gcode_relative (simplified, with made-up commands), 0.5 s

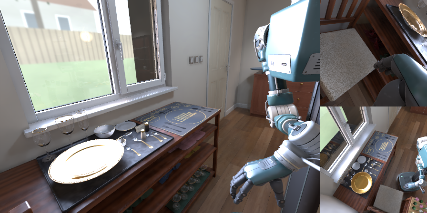R 204 237 836, 0 0 -100, 100 0 0, 96, tips 15 -11 123, 21 104 125, 4 105 125, -13 106 122, -28 104 103. Base. Camera 391 605 1245, 20 -93 -31, -98 -19 -7

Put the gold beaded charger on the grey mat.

G91 G1 X-0.4 Y-0.4 Z-109.8 A0.0 B-0.1 C0.5 S57.3
M100 (thumb) 0.2 19.2 0.3
M100 (index) -0.1 -19.2 0.3
M100 (middle) 0.1 -19.7 0.0
M100 (ring) 0.1 -20.0 0.0
M100 (little) 0.2 -15.1 5.4
